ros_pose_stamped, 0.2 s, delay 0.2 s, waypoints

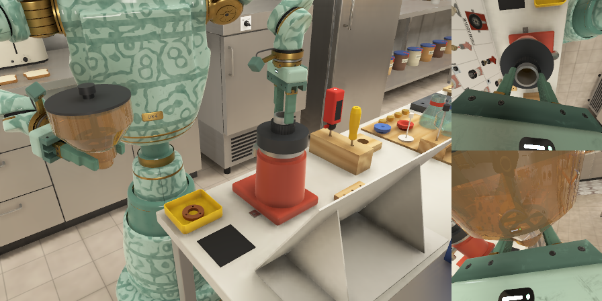R 517 -104 1079, 69 70 -18, 71 -70 0, 52. L 378 295 1040, 1 -1 -100, -100 -3 -1, 44. Base. Camera 1086 -38 1374, -85 22 -49, 27 96 -3
right_pose: {position: {x: 0.5173, y: -0.1041, z: 1.0795}, orientation: {x: -0.709, y: -0.297, z: -0.591, w: 0.244}}
right_gripper: {position: 0.0516}
left_pose: {position: {x: 0.3785, y: 0.2953, z: 1.0396}, orientation: {x: 0.717, y: -0.697, z: 0.009, w: 0.002}}
left_gripper: {position: 0.0443}
base: {forward: 0.0000, left: 0.0000, turn_left: 0.000}

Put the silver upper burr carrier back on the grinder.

right_pose: {position: {x: 0.5164, y: -0.1036, z: 1.0797}, orientation: {x: -0.707, y: -0.300, z: -0.592, w: 0.245}}
right_gripper: {position: 0.0414}
left_pose: {position: {x: 0.3778, y: 0.2949, z: 1.0319}, orientation: {x: 0.716, y: -0.698, z: 0.009, w: 0.001}}
left_gripper: {position: 0.0340}
base: {forward: 0.0000, left: 0.0002, turn_left: 0.001}
